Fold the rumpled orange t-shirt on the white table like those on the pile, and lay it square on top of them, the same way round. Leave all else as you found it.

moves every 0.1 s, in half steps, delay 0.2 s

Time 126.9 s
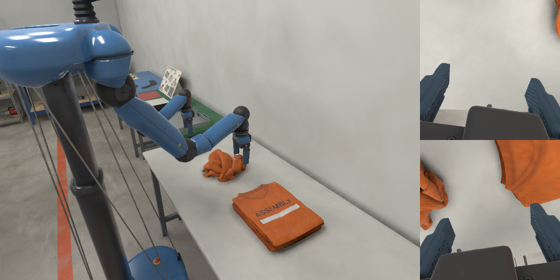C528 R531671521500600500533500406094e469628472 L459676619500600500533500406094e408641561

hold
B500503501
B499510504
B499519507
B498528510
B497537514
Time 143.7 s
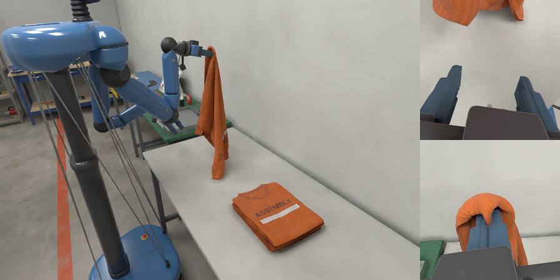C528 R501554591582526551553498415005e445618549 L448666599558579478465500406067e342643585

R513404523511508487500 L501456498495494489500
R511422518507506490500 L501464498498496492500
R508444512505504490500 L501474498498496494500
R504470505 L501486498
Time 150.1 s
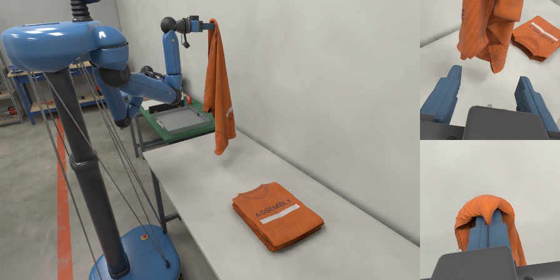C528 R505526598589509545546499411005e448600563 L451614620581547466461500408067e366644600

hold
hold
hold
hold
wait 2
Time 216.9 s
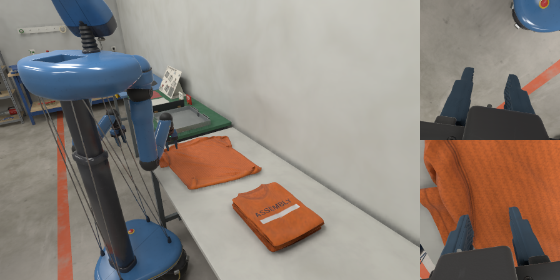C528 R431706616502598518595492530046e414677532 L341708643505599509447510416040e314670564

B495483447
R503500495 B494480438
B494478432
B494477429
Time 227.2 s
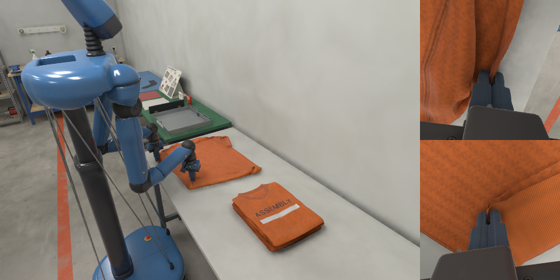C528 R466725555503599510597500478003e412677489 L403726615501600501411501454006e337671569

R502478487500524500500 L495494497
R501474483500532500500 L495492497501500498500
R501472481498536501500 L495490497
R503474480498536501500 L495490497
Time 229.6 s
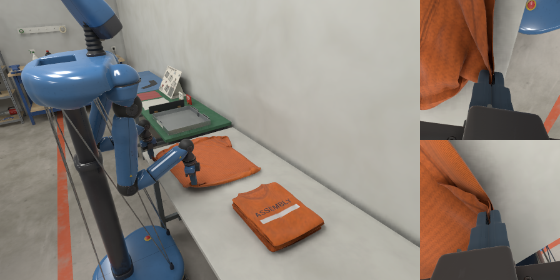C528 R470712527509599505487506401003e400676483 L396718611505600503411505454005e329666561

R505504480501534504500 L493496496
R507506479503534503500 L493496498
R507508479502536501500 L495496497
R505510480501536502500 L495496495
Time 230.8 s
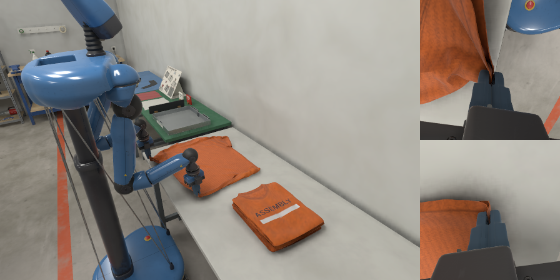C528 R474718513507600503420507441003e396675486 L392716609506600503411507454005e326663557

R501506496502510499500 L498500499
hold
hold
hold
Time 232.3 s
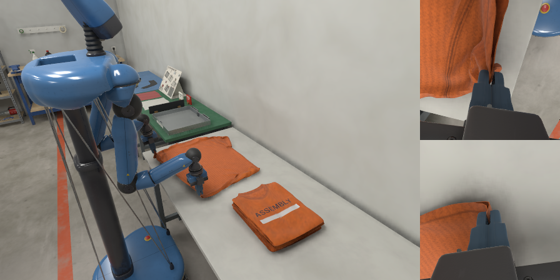C528 R478716513507600504411507454003e400676488 L402708614513599507412515455005e332668564

R524488512502500499500 L556464530505500490500
R526490511 L556464530505500488500
R526492511 L558466529505500488500
R527492513499500498500 L558468529507500488500
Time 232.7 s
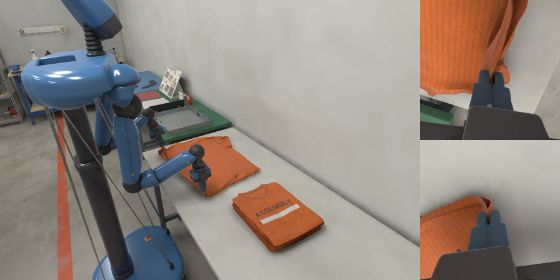C528 R483713515508600504411509454003e405677489 L415700621520597510413523456005e342673572

R527492515 L561474530507500488500
R527494513 L561482530505500490500
R529498513 L561492530501500498500
R527504513499500504500 L561504530497500505500
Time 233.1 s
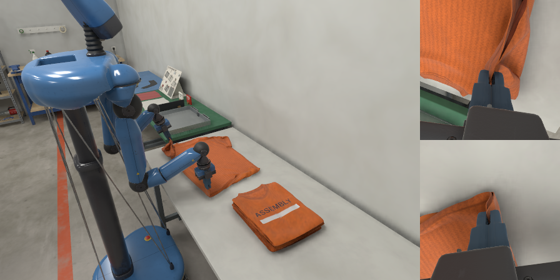C528 R489711518508600504412509454003e412677491 L428693627529595515416533457005e352676580

R527506515498500507500 L559514531495500510500
R529508515497500505500 L559518531495500510500
R527510513497500505500 L556522528495500510500
R524510512497500505500 L551526527495500510500
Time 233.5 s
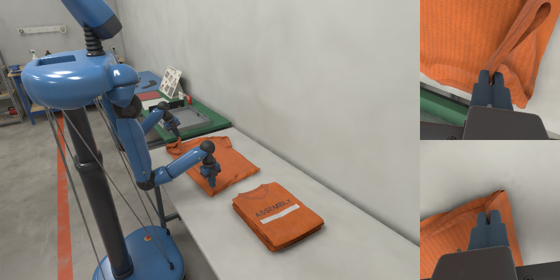C528 R495712521506600503411506454003e420677494 L441694634527595513415530457005e367678589

R522510510497500505500 L551528527495500512500
R522512510496500507500 L551532527493500512500
R519514509496500507500 L549536525492500515500
R517516510496500507500 L544540523491500519500
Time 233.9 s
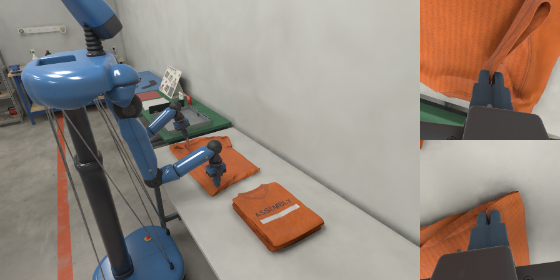C528 R500714524502600501411502454003e427677497 L454700640518598509413520456005e381676597

R515518508496500507500 L540544522489500520500
R512518507496500507500 L537546519489500520500
R512520505496500507500 L534550517491500519500
R509520504496500507500 L532550516490500517500
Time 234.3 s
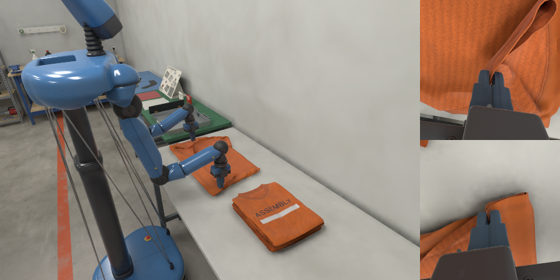C528 R504718526495600497411494454003e434675500 L464709645504600502411504455005e395671605

R507516502 L524542512494500514500
R505512503499500502500 L515530508496500509500
L507514504497500505500
hold
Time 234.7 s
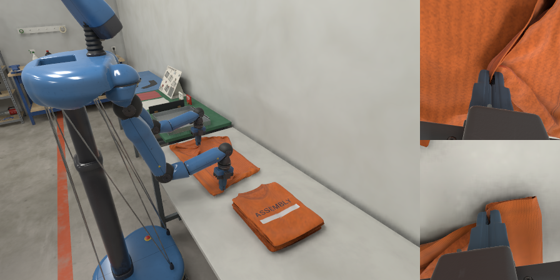C528 R507722527490599495412489454003e438674502 L471720649490599495412489455005e407664612

hold
L498500499
hold
hold
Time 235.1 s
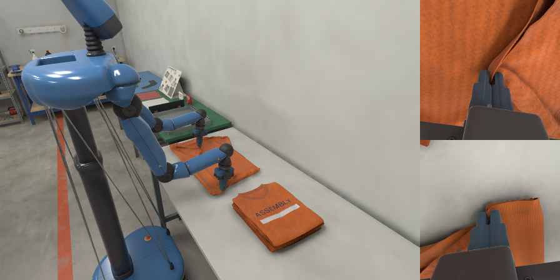C528 R507723527489599494412488454003e439674502 L472721649488599494412486455005e409662613

hold
R500500500
hold
hold
R502500501500502500500 L505506505
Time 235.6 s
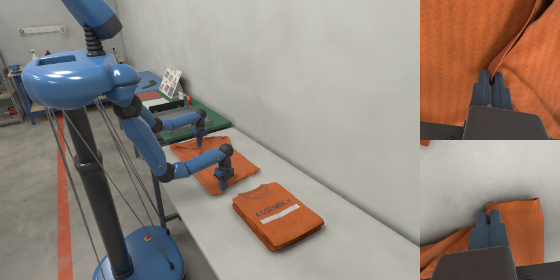C528 R507723527489599494412488454003e439674502 L472722649488599494412486455005e409662613

R505502503501502502525 L509512508500500500524
R505502503 L508506506
R502500501500500500500
hold
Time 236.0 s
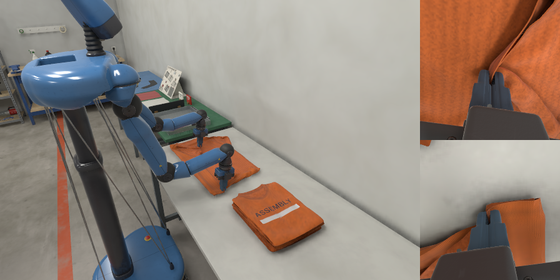C528 R507724528488599495412487455004e440673502 L473723650488599494412486455005e410661614

hold
L498500501
hold
R500498500 L500498500
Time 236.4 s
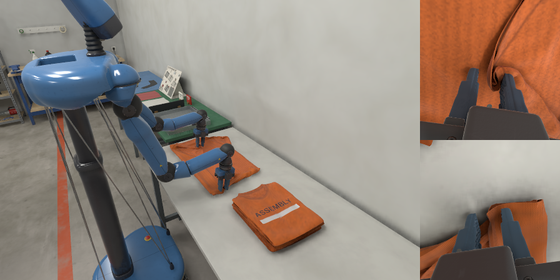C528 R508723528489599495411487455028e440673502 L473723650488599494412486455029e411661614

L500496500
R500496500 L500496500
R500494500 L499494498
R500492500 L500492500
R500488500 L500488500502500499500
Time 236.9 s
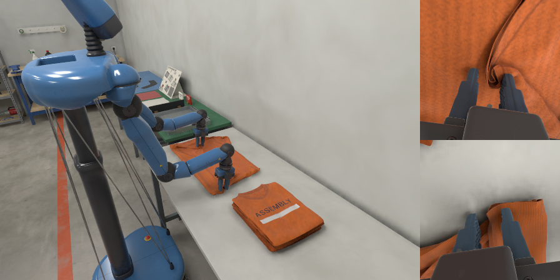C528 R508723528489599494411487455028e440673502 L473723650488599494412486455029e411661614

R505476503503494495500 L503474503503494495500
R510460507505488490504 L507460504505488490504
R516446512510482483500 L510442507510482485500
R521440517511476480506 L515434510511476480505
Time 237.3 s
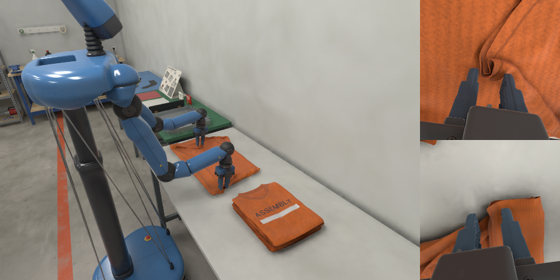C528 R508720528490599495412489454028e440673502 L473719650490599495412488453029e410661614

R524458518508472483500 L518456512507472479500
R524482518503470489500 L518484512501468483506
R524496520500470494500 L518498513498466486500
R525498522498470494504 L518500513498466484500
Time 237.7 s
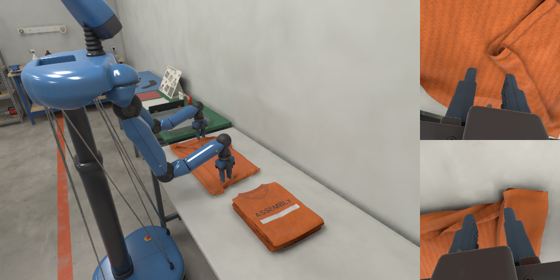C528 R513709531504600501421504439034e439673502 L477708652504600501421504438034e407664612

R525498522498470494500 L518500513496466485500
R523496521498470494500 L518500512496466485503
R523496523498470494500 L518498512496466485500
R524498524498470494504 L516498514496466487500
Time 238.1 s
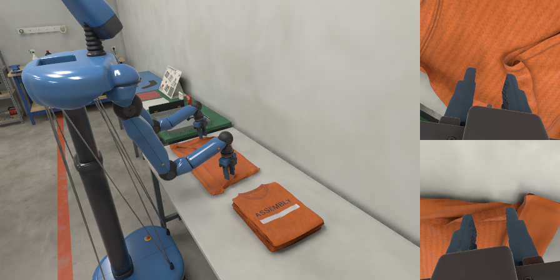C528 R518708536508600502438507422038e443672504 L481707655515599501441510420035e405664613

R526498526498468492500 L517500516496466487500
R524498526498468494500 L519500515496466485500
R525498528498470494500 L519500515496468485500
R525498530500470494503 L519498515496468485503
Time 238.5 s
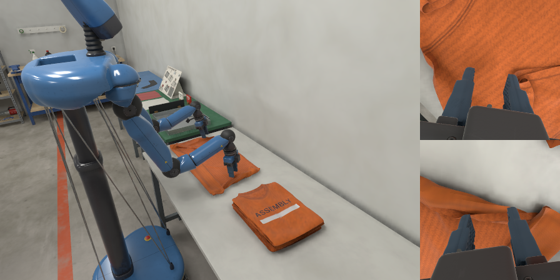C528 R524708541512599503458508409042e446670507 L485707658525597503465512407038e404665614

R525498530500470494500 L517498516496466485500
R525498530498470494500 L518498518498466484504
R526498532498470494500 L520498519498466484500
R528498533498470494504 L520500519496466487506
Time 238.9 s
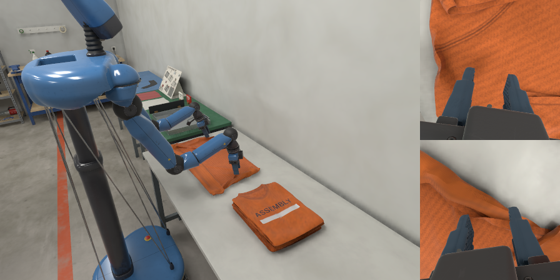C528 R529708548516599505481508402045e451668510 L489707662535593507491511401038e403665614

R529498535498470492500 L518500520496466487500
R528498538498470492500 L518500520496466485500
R528498538498470494500 L518500520496466485500
R528498538498470494500 L518500520496468485500
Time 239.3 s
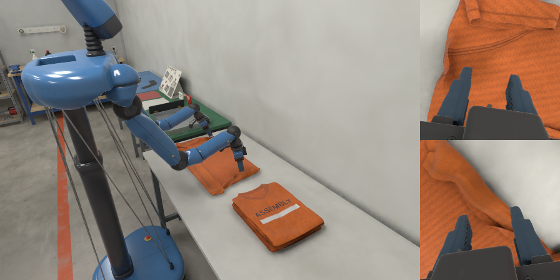C528 R536707555519598507505506400049e455665514 L493707666542590515519507402044e403665613

R523498531501476496500 L515500516499474488500
R517500522501484496503 L512500511500482492500
R507500510499492498500 L505498505499490496500
R501498504
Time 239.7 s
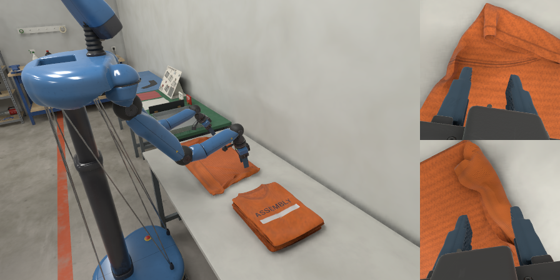C528 R542707563521597510526505404049e460661518 L497708670547585523542501409044e403665613

hold
hold
hold
hold
B502501499
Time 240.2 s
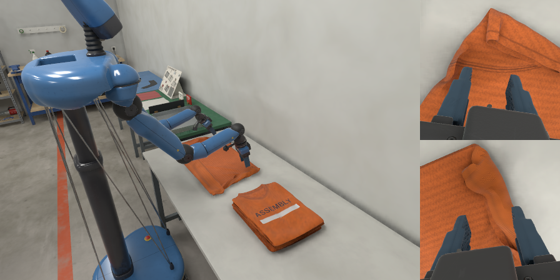C528 R543707565521597511530504405052e461660519 L498707671547585524546500411044e404665613

B508502499
B515503499
B519503499
B517503498
B511502499
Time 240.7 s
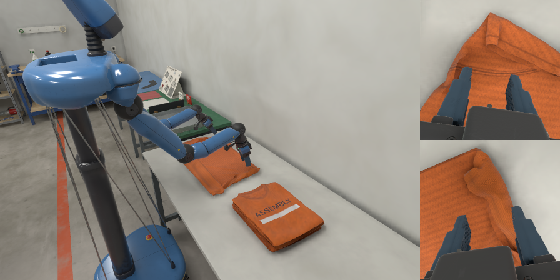C528 R545707566521597511529504404052e464660521 L500707672548585525546500411044e406665615

hold
hold
hold
hold
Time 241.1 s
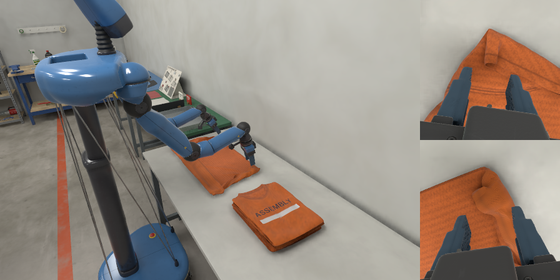C528 R551708570521597510529504404052e468660524 L507709676547585524545500411044e411665618

hold
hold
hold
hold
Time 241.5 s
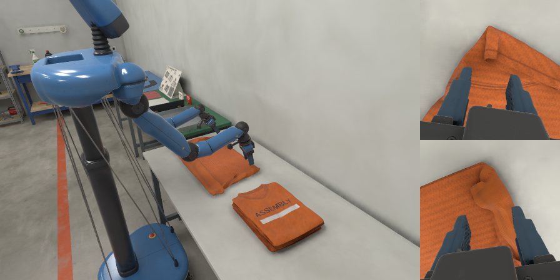C528 R549707569521597511529504404052e468660524 L505707675547585524545500411044e410665618

hold
hold
R502500506500506500500 L504500501
R506502513502516499497 L509502504501498498500
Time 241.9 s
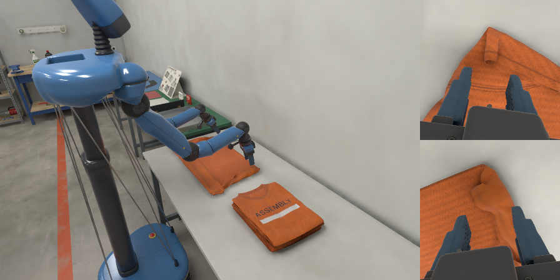C528 R550707569521597511529504404052e468660524 L505707675547585524545500411044e411665618

R509504518503524497500 L514504506
R510504520503530497500 L514506506501498498500
R510506520503532497500 L516506506501496498500
R511510518503532497495 L516512506501496498497
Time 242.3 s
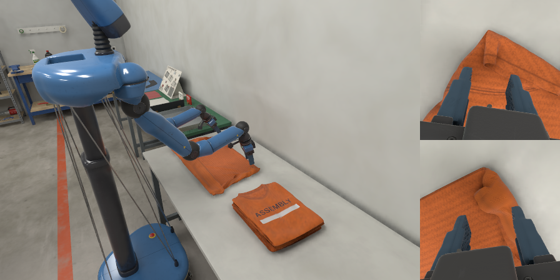C528 R551708571523597510518505402052e468659525 L507708676548584525546500411044e412665619

R511516516503532497500 L521514507503498495500
R513516515503532497500 L521516508503498495500
R512520513503532497500 L521518508501496496496
R513524509503530497500 L521522508501496498500
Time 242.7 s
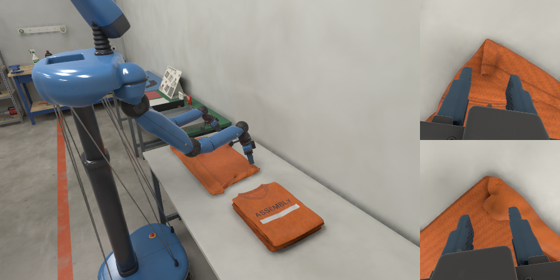C528 R553710575527596506494507400045e470656529 L511710678549583527548500412044e414663620

R512534507502522499500 L521534508501498498500
R512546507502512499500 L521542508
R510544505 L517538508
R505532503 L510528505
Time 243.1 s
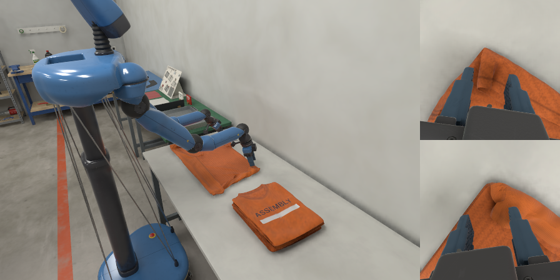C528 R556717577529596501472509404045e473652532 L516716680551581529550500413040e418660621

R502516501 L502514501
L500502500
R498500499
hold
